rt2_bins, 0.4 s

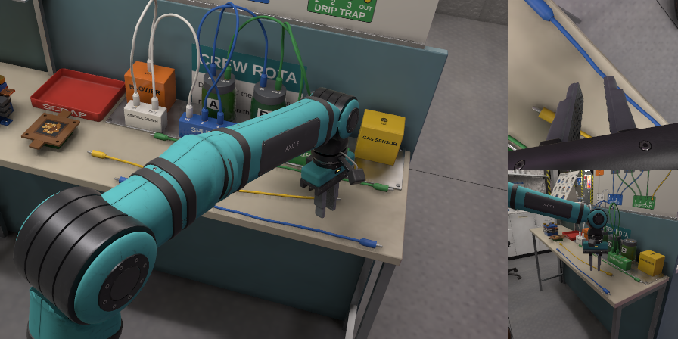R 744 -167 69, -5 -14 -99, -94 34 0, 23. Camera -41 -331 860, 69 29 -67, 45 -89 7

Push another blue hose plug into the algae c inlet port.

0 132 72 121 106 134 202 201
